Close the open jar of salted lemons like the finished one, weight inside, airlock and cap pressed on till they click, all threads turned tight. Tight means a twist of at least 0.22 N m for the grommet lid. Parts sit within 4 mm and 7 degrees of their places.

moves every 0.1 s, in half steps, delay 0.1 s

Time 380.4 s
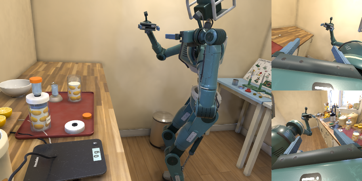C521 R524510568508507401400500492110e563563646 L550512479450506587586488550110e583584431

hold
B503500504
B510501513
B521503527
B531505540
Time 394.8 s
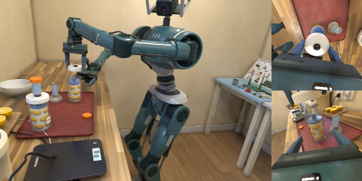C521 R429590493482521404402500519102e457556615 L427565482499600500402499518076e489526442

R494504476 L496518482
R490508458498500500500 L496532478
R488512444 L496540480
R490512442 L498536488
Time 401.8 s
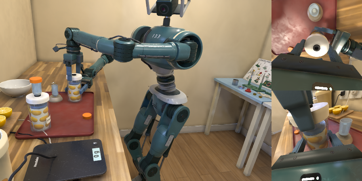C521 R425594473482520404402500519072e453569598 L426576477499600500518500598076e490530439

L500502504500502500504
hold
hold
L502502502502524500500
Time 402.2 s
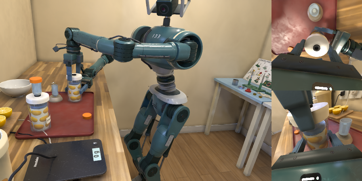C521 R425594473482520404402500519072e453569598 L426576477500600499518501598076e490529439

L502502502500552500500
L502502504500580500500
L502502504500598498500
L500502502500608498500
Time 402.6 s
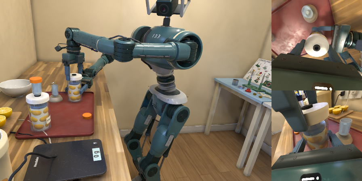C521 R425594473482520404402500519072e453569598 L426576477499600500557501582076e490529438

L500502502500610498500
L502502502500612498500
L502502502498610498500
L502502502498610498500
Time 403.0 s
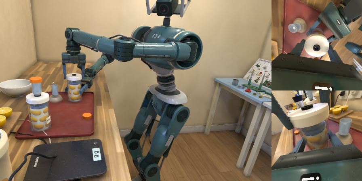C521 R425594473482520404402500519072e453569598 L426577477499600500599501517076e490529438

L502502502498610498500
L502502502498610498500
L500502500498608498500
L500502500498608498500
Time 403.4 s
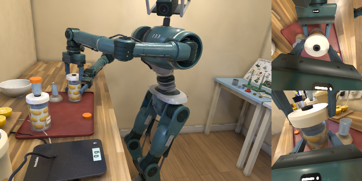C521 R425594474482520404402500519072e453569598 L426577477499600501581502441076e490528438

L500502500498606498500
L502502502496594498500
L502502502496578498500
L500502500496562500500
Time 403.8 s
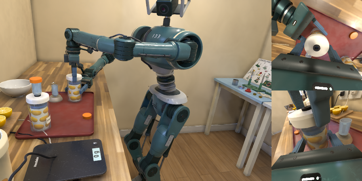C521 R425594474481520404402500519072e454569598 L426577477499600501522501402076e490528438

L500502500498548500500
L500502500498536500500
L502502500498524500500
L502502500498514500500
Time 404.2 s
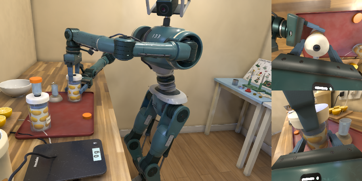C521 R425594473481520404402500520072e454570598 L426577477499600501490501401076e490528438

hold
hold
R500500500500500500500
hold
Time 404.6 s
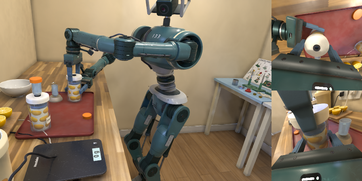C521 R425594473481520404402500520072e455571598 L426577477499600501488501401076e490528438

hold
hold
R500500500500498500527 L502502500498502500516
hold
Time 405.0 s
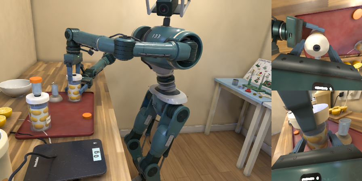C521 R425594473480519404402500520072e455571598 L426577477499600501487501401077e490528438

L500500500498500500500
R500500500500500500500
L498500500
hold
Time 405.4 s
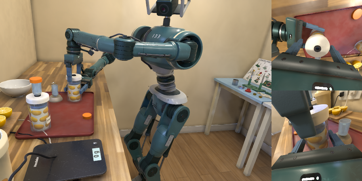C521 R425594474481520404402500520089e454570598 L426577477499600500487500401092e490528438

hold
hold
hold
R504498512502498498500 L502488500
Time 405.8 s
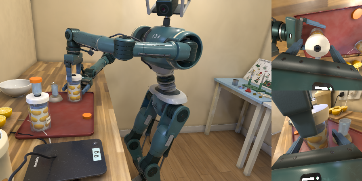C521 R425594473481520404402500520099e454570598 L426577477499600500487500401092e490528438

R508492526 L502472500
R512482550 L502462498500494500500
R516476570 L504464494500486502461
R510460568502498500500 L512472484500464508500
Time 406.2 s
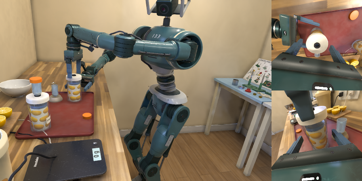C521 R427591484481521404402500519099e455564608 L427571477499600500491500400089e491524438

R504442552504498500460 L520482472502440516500
R490416526510496502460 L526492462506420520500
R480396506516494500460e474410510 L530500460510410522500
R464400490522492500464e470428486 L530506460514406522500
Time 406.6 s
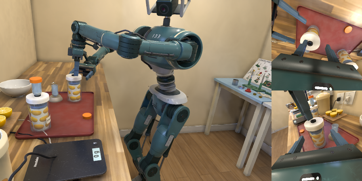C521 R424571490484529406401499516076e452546614 L433568469483599499551507414053e498524424

R454426480528488500500 L530508460518406522500
R440458472534486498500 L530510458522406522500
R434492468538484496500 L530512458524408522500
R434530470536482496500 L530516458528410522500
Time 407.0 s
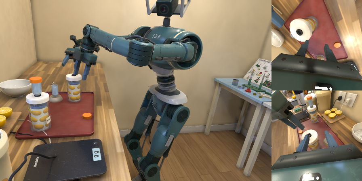C521 R411565484495552415400497504054e444539603 L439570460468595498590529468053e509528411

R440558474532482498500 L532518458532410524500
R456572482524486498500 L532520460536412524500
R468570488518492498500 L532522460538412522500
R478558494512494498500 L530526460542414522500
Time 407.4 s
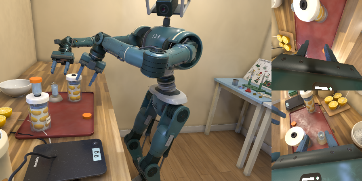C521 R403577481504564423400499495054e440541588 L446574452456590497586543528053e522535401

R484544494508496500500 L530528460546418524500
R490528496 L530532460548422524500
R496516498502500500500 L532536460550422522500
R498506500 L530540464548428522500
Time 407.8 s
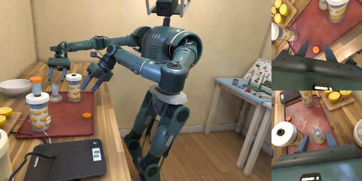C521 R401584480506567426400500492054e439544583 L452581443442582496544535583053e538545395

R498502500 L526542468546438520500
L520540472542450518500
L518536476534460514500
L512528484526470510500
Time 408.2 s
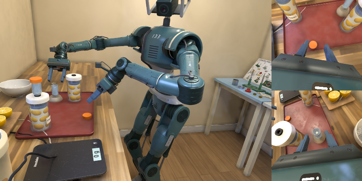C521 R401584480506567426400500492054e439544583 L457590437433574495505511599053e552552394

L508522488520478506500
L506514492512486504500
L504508496506494502500
L502504500502498502500
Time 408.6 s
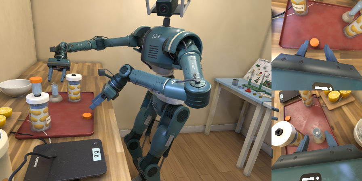C521 R401584480506567426400500492054e439544583 L459593435431572495493500600053e557553394

hold
hold
R500512494
R502524486
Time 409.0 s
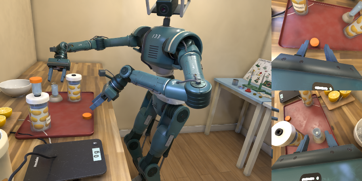C521 R401585479505567426400500493054e439544583 L459593435431572495493500600053e557554394

R504538478
R504544472502500500500
R502540474
R502530480
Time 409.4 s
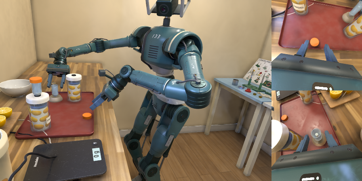C521 R401593474506568427400500492054e439548577 L459593435431572495493500600053e557554394

R502520488
R500510494500500500467
R500506496
hold
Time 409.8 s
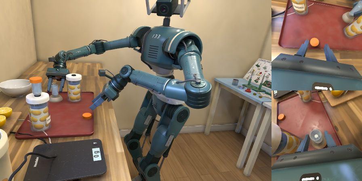C521 R402596472506568427400500492036e440550575 L459593435431572495493500600053e557554394

hold
hold
R500484500
R500464500
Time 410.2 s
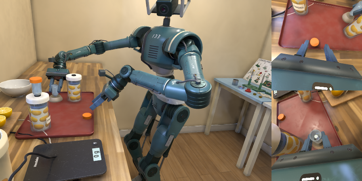C521 R402595472506568427400500492031e440549575 L459593435431572495493500600053e557554394

R504444506500506500500
R512428516502512500500e494448540
R522416532504524500500
R530408544504536500500
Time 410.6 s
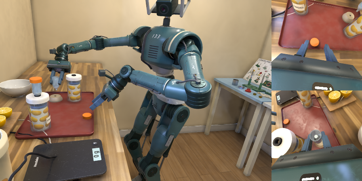C521 R404581476498569428400500502031e438539583 L458593435431572495493500600053e557553394

R536414550502540500500
R536424548500540498500
R530438540498534498500
R524450532498528498500
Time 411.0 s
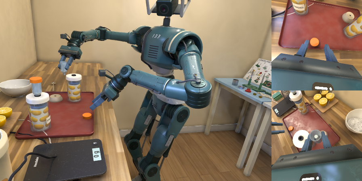C521 R411564486478569431405499530031e441526597 L459593435431572495493500600053e557553394

R518462524498522498500
R512474518498516500500
R508484510498510500500
R504490506
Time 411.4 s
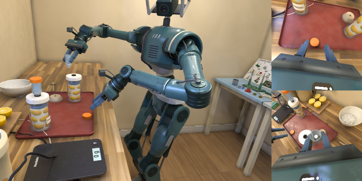C521 R414557490469568433409500542031e443523601 L459593435431572495493500600053e557553394

R502496502500502500500
hold
hold
R500500500
hold
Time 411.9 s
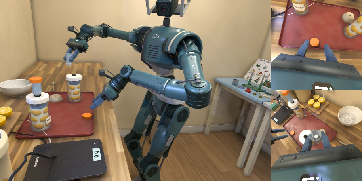C521 R414557490469568434410500543031e443523601 L459593435431572495493500600053e557553394

hold
R508500488 L494510496
R518500476 L486524494
R528502460 L476540492e486510504
R532504452 L472546492
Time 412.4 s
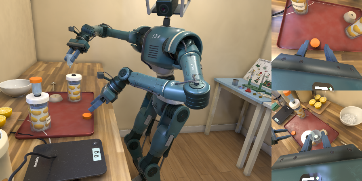C521 R417557486469568434410500543031e441523597 L456598434431572495493500600053e555555394

R534508450 L474540494
R534512454 L482534498
R524518466e492500468 L488520498
R514526482 L494510500500500500476
